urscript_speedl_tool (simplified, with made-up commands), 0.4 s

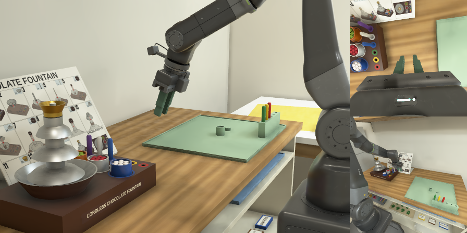R -38 288 1269, -30 94 16, 49 1 87, 22. Base. Camera 1296, 0 23 97, 100 0 0

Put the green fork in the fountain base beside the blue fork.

speedl(in_tool([-0.091, 0.266, -0.044, 0.00, 0.00, 0.00]), a=5)
rq_move(203)
set_base([0.000, 0.000, 0.000])
